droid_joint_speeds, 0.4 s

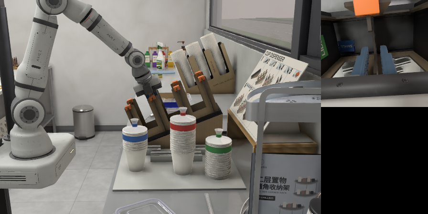R joints -26 12 121 6 23 -73, 513 234 186, 35 22 -91, 93 3 37, 20. Torso joints 556. Camera 602 -1214 573, -5 96 -26, 100 5 -1

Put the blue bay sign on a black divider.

[-0.10, -0.37, -0.04, -0.20, 0.41, 0.45, 0.82, 0.000]
